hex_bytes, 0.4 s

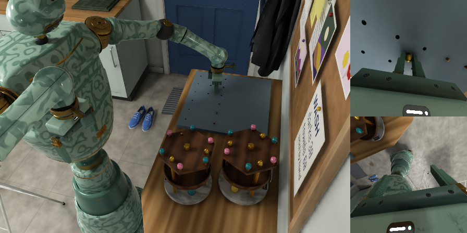R -291 597 503, 0 100 0, -41 0 -91, 110. L 167 984 1166, 0 100 0, -10 0 -100, 19. Base. Camera 1016, -4 71 70, 100 5 0

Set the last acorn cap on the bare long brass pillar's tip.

80080080080080080000079999365E8027FF838FFF800800800
